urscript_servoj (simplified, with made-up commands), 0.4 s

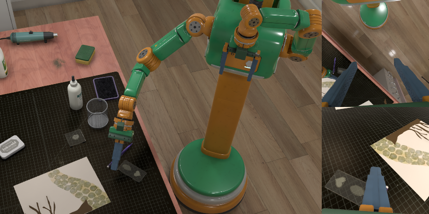R joints 26 44 -25 67 -127 35 -4, 529 -332 51, 74 5 -67, 6 -100 -1, 0. L joints 151 2 -109 72 -28 98 -115, 280 -7 393, 0 0 -100, 0 100 0, 80. Torso joints 761. Camera 1323 -13 1371, -64 -14 -76, -28 96 6
right: servoj([0.4544, 0.7703, -0.4430, 1.1740, -2.2123, 0.6037, -0.0754])
right: rq_move(255)
left: servoj([2.6392, 0.0342, -1.8961, 1.2628, -0.4907, 1.7157, -2.0148])
left: rq_move(0)
set_torso([0.761])

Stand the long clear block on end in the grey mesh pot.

right: servoj([0.4601, 0.7438, -0.4459, 1.1317, -2.2396, 0.5726, -0.0762])
left: servoj([2.6375, 0.0332, -1.8965, 1.2601, -0.4906, 1.7169, -2.0160])
